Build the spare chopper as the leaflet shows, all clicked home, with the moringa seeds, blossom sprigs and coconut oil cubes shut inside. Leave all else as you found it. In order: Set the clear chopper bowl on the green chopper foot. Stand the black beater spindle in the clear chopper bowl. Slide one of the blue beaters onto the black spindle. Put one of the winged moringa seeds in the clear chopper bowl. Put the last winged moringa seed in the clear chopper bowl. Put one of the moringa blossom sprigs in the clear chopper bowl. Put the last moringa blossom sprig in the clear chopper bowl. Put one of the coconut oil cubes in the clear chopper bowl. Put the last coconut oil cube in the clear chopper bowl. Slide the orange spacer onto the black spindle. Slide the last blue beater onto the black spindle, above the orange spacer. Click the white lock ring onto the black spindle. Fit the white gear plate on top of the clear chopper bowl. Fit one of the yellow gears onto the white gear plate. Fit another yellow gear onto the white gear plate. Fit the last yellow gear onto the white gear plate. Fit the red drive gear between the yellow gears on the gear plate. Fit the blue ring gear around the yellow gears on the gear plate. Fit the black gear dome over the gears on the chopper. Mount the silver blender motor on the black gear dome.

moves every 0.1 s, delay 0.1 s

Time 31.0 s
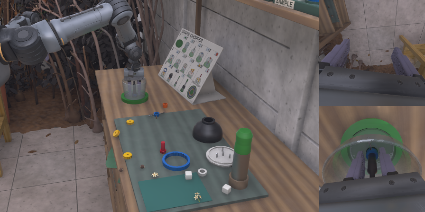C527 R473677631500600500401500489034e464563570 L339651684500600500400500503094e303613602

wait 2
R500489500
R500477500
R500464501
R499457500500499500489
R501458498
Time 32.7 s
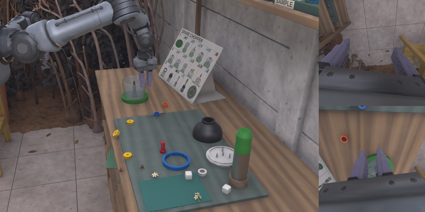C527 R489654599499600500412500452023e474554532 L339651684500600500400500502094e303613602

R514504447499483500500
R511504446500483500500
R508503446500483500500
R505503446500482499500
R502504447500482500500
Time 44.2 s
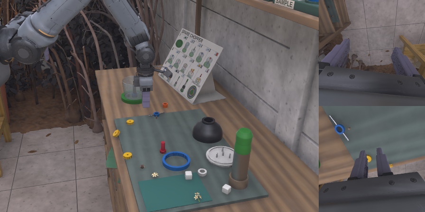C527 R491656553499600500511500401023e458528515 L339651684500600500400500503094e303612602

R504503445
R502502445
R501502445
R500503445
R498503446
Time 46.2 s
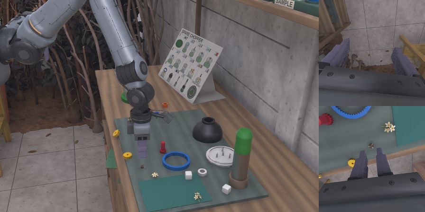C527 R490666484500600500511500401023e456530503 L339651684500600500400500503094e303612602

R501527501
R500523501
R500515500500500499487
R500508499
hold
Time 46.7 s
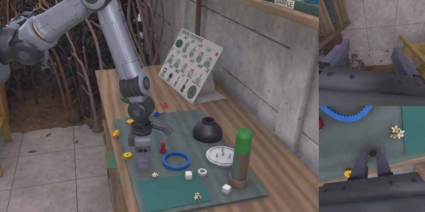C527 R490678485500600500511500401023e462538502 L339651684500600500400500503094e303612602

hold
hold
hold
R500490502500500500497
R500482505500500500497
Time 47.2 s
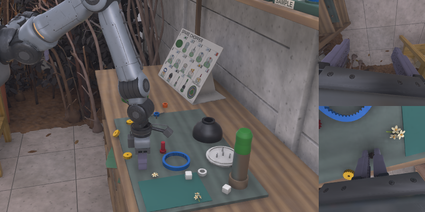C527 R490677485500600500511500401013e461538502 L339651684500600500400500503094e303612602

R499482515500500500497
R498485528500500500497
R498488541500500500497
R497491549500500501506
R496492553
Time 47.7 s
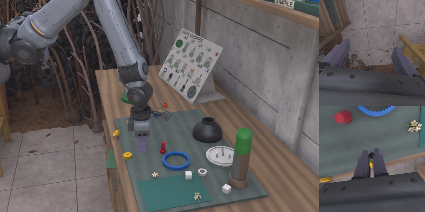C527 R489669502500600500511500401013e457529508 L339651684500600500400500503094e303612602

R496492553
R497492553
R498492553
R497492553
R497492553
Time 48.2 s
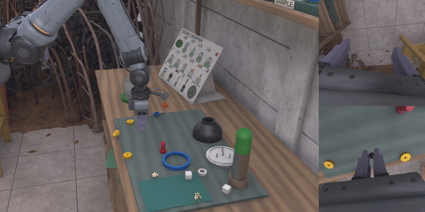C527 R487665529500600500511500401013e456527514 L339651684500600500400500503094e303612602

R497492553
R497492553
R497492553
R497492553
R497492552
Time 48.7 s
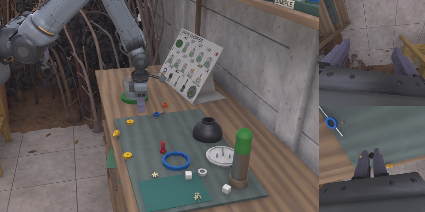C527 R485660561500600500511500401013e458528524 L339651684500600500400500503094e303612602

R497491553
R497492553
R497492553e504508528
R497492553e501507531
R497491553
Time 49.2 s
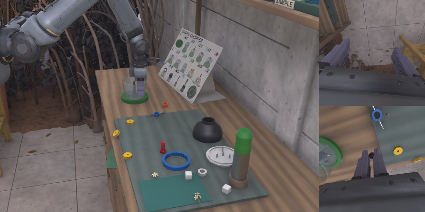C527 R483656587500600500511500401013e461532535 L339651684500600500400500503094e303612602

R497492553
R497492553
R497494553
R497496553
R497500546
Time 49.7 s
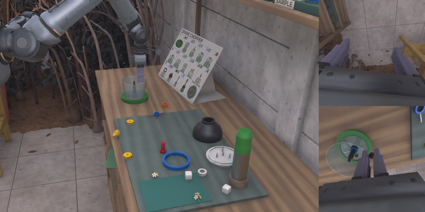C527 R481652619499600499511500401013e458539559 L339651684500600500400500503094e303613602

R497503538
R499507525
R500509514
R500506505
R500502501
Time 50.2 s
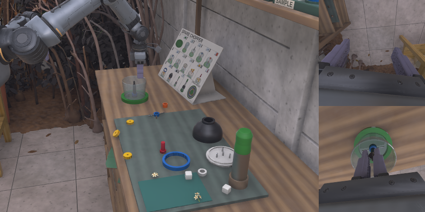C527 R480655632499600500511500401013e455544569 L339651684500600500400500503094e303613602

hold
hold
R500510500
R500521500
R500533499e502516511
R500538500
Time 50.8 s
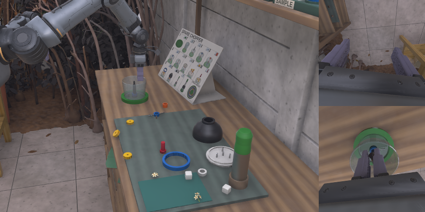C527 R480661632499600500512500401013e456549572 L339651684500600500400500503094e303612602

R500536500
R500529500
R500520500
R500513500500500500510
R500507500500500500507
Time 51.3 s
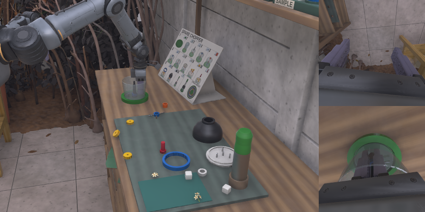C527 R480677632499600500512500401013e457557577 L339651684500600500400500503094e303612602

hold
hold
hold
hold
hold
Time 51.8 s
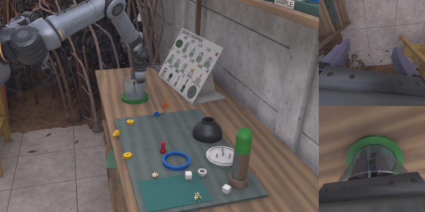C527 R480678632499600500512500401020e457558577 L339651684500600500400500503094e303612602

hold
hold
hold
hold
hold
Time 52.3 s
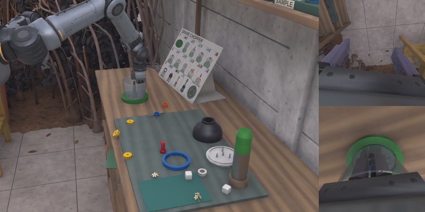C527 R480678632499600500512500401020e457558577 L339651684500600500400500503094e303612602

hold
hold
hold
hold
hold
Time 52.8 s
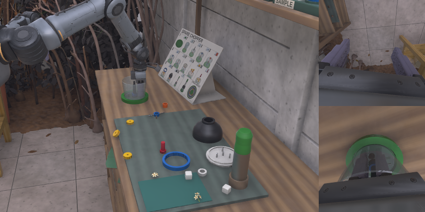C527 R480678632499600500512500401020e457558577 L339651684500600500400500503094e303612602

hold
R500489500
R499476500
R500462501
R500454500500500500512
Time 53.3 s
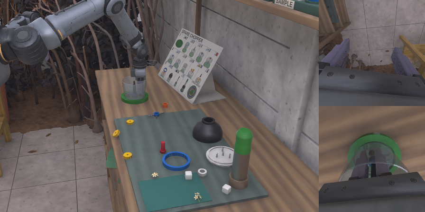C527 R480671632500600500512500401020e457551574 L339651684500600500400500503094e303612602

R501457498
R503466493499498500500
R508480481499496501500
R513490470500493501500
R516497458500490500500
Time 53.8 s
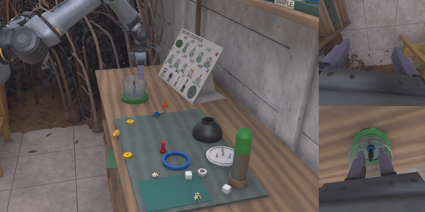C527 R482653626499600500516500401032e457541563 L339651684500600500400500503094e303612602

R518500452500488500500
R519502448500488500500e505488468
R518502448499488500500e502488471
R516502448499488500500e501489471
R516502448500487500500e500489472
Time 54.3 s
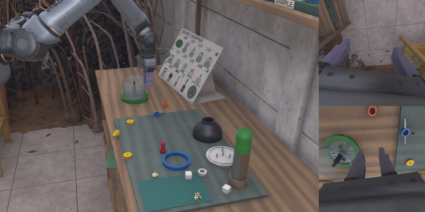C527 R492653602499600500535500406032e460536549 L339651684500600500400500503094e303613602

R515502447500487500500e498489474
R513502447500488499500e496489477
R512503446500488500500
R511503446499488500500
R509503446499488500500
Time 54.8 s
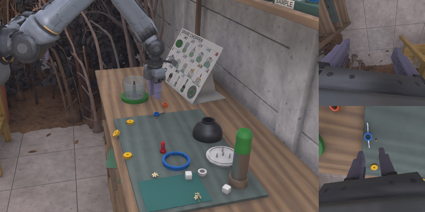C527 R500654572499600500557500418032e459530534 L339651684500600500400500503094e303613602

R508502446500487500500
R507502446500487500500
R505502445500488500500
R504502445500488500500
R503502446500487500500
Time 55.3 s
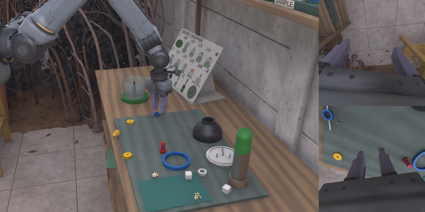C527 R504656539500600500576500435032e456526524 L339651684500600500400500503094e303613602

R502503446500487500500
R500503445500488500500
R499502445500488500500
R498502445500488500500
R496503446500488500500
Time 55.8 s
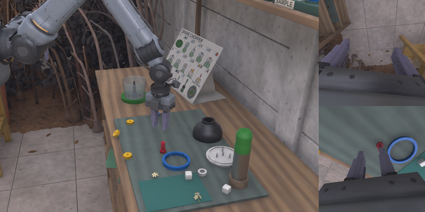C527 R505657512500600500588500453032e456526518 L339651684500600500400500503094e303613602

R495503446499488500500
R495502447500488500500
R493502449500488500500
R494505458500490499500
R496509469500493499500
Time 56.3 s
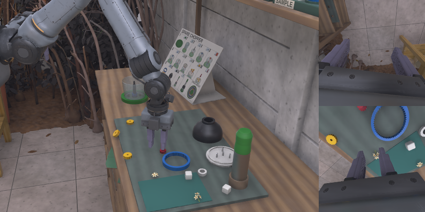C527 R502659480500600500597500477032e459531509 L339651684500600500400500503094e303613602

R497513482
R499514492499499500500
R499509499
R500503500
R500500500500500500500
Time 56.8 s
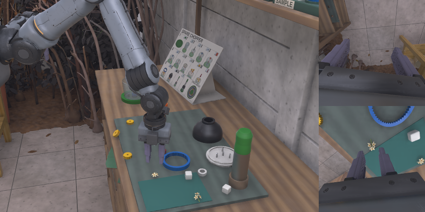C527 R501664473500600500598500482032e462536507 L339651684500600500400500503094e303613602

hold
R500501500
R500508500
R500516501
R500523501
R500526500
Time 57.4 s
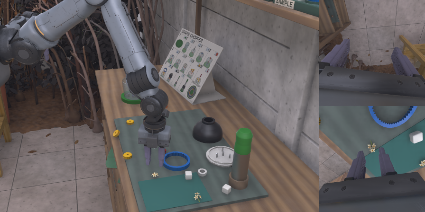C527 R501668473500600500598500482032e463538507 L339651684500600500400500503094e303613602

R500522500
R500515500500500500497
R501508500500500500496
R500503500
R499501500500500500497
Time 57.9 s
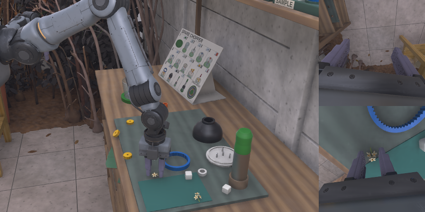C527 R501678473500600500598500482028e467546505 L339651684500600500400500503094e303613602

hold
R500500500500500500497
hold
hold
hold
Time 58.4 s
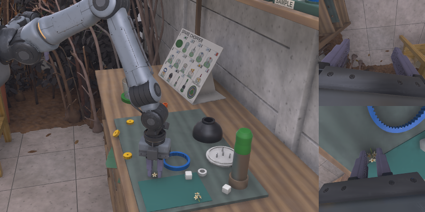C527 R501678473500600500598500482022e467546505 L339651684500600500400500503094e303613602

hold
R500499500500500500497
R500499500500500500496
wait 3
R499490502
R499481506
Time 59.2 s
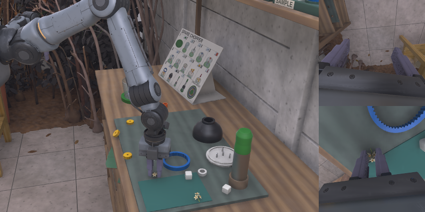C527 R501678473500600500598500482019e467546505 L339651684500600500400500503094e303613602

R498480517500501500500
R494485531500503500500
R491489543500504500500
R489492551500504500500
R489492554500504500500
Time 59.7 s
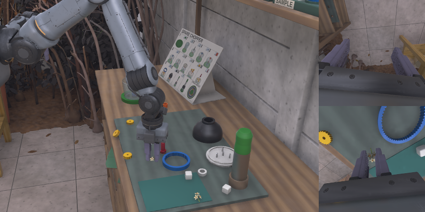C527 R497669489500600500597500477019e461533514 L339651684500600500400500503094e303613602

R489492554500505501500
R489492554500505500500
R489492555500504500500
R489492554501504500500
R489492554501505500500
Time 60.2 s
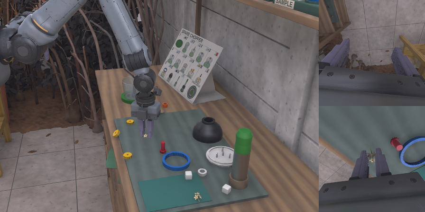C527 R492665516500600499595499470019e456526521 L339651684500600500400500503094e303613602

R489492554500505501500
R489492555500504501500
R489492555500504500500
R489493554500504500500e503502503
R489493554501504500500e510510491
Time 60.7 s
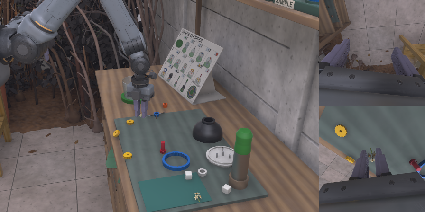C527 R485660549500600499592500461019e454523528 L339651684500600500400500503094e303612602

R489492555501505500500e513514494
R490491555500505500500e511512508
R490492555500504500500e508510520
R489493554500504500500
R488492554500504500500
